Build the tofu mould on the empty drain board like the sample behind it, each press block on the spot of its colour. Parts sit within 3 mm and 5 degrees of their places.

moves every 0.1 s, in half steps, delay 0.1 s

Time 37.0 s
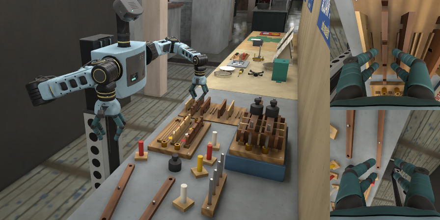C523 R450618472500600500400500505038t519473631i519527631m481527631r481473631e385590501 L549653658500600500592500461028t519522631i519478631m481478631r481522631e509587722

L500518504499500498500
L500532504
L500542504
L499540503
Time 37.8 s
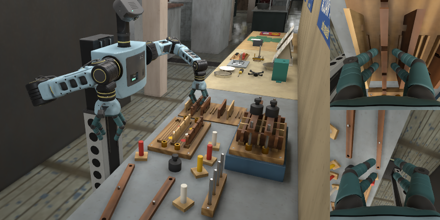C523 R450618472500600500400500505038t519473631i519527631m481527631r481473631e385590501 L550661658500600500592500461028t519522631i519478631m481478631r481522631e509588721

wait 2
Lt500496500i500504500m500505500r500496500
hold
Li500504500m500505500
Lt500496500i500504500m500505500r500496500
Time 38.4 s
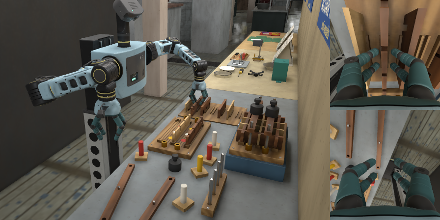C523 R450618472500600500400500505038t519473631i519527631m481527631r481473631e385590501 L550661658500600500592499461022t519519631i519480631m481481631r481519631e510588721

Li500504500m500505500r500496500
Lt500496500i500504500m500505500r500496500
Lt500496500i500504500m500505500r500496500
Li500504500m500505500r500496500
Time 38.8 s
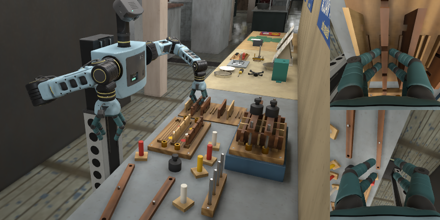C523 R450618472500600500400500505038t519473631i519527631m481527631r481473631e385590501 L550661658500600500592499461014t519515631i519485631m481486631r481515631e510588721

Lt500496500i500504500m500501500r500496500
Lt500501500i500501500m500502499r500499500
Lt500492497i500514494m500516493r500486494
Lt500483491i500527484m500529483r500474485
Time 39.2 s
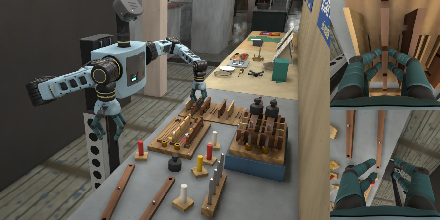C523 R450618472500600500400500505038t519473631i519527631m481527631r481473631e385590501 L550661658500600500592499461010t519513631i519487631m481487632r481513631e509588721

Lt500477487i500534477m500536476r500466477
Li500532479m500534477
L498492501r500467478
L498480501i500532479
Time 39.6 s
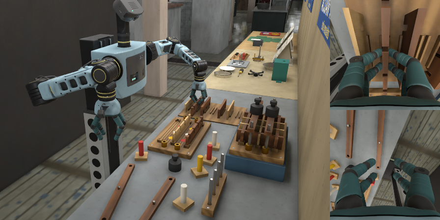C523 R450618472500600500400500505038t519473631i519527631m481527631r481473631e385590501 L550661658500600500592500461005t519511630i519489630m481490631r481511630e510588721

L497458497
L491436489
L480422467
L465420439498498501500
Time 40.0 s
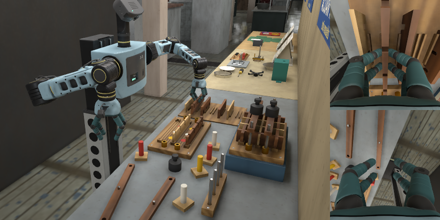C523 R450618472500600500400500505038t519473631i519527631m481527631r481473631e385590501 L549657658501600500592499461005t519511630i519489630m481490631r481511630e509588722

L449428411
L439442391499500503500
L432458381
L430472375
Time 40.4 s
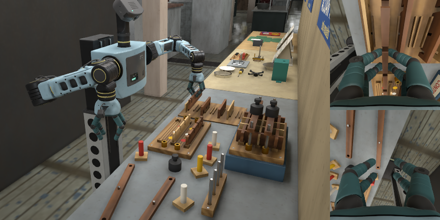C523 R450618472500600500400500505038t519473631i519527631m481527631r481473631e385590501 L543644646501600499592499461005t519511630i519489630m481490631r481511630e515583717

L427482372497500503500e589450397
L425490373e584450380
L424494371e577456370
L426498371e568460356
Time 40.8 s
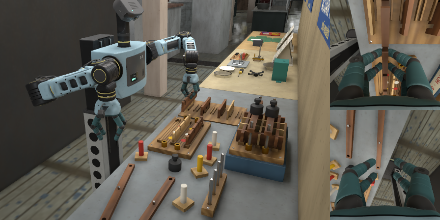C523 R450618472500600500400500505038t519473631i519527631m481527631r481473631e384590501 L532640626500600500592500461005t519511630i519489630m481490631r481511630e530575702

L426498371495500504500e554468349
L425500369
L425500369
L424502371
